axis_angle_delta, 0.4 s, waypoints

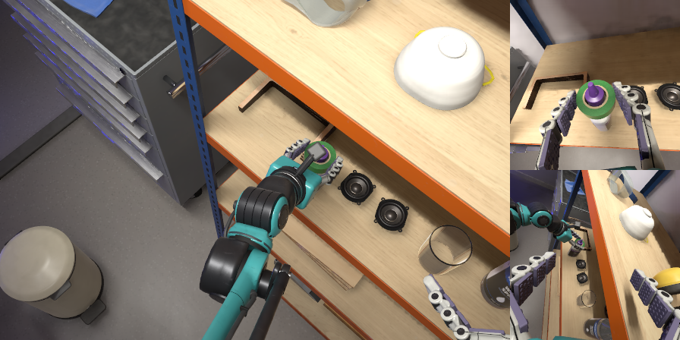R 505 -313 1396, 83 23 -52, 44 -84 32, 116. L 788 -196 1092, 66 -47 -59, -58 -81 0, 60. Camera 353 -55 1936, 44 -2 -90, -4 -100 0

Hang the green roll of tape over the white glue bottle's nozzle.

right position: 0.0 0.0 0.0; rotation: -0.60 -0.80 0.06 0.1
left position: 0.0 0.0 -0.1; rotation: 0.42 0.91 -0.03 0.1; gripper: 10.1
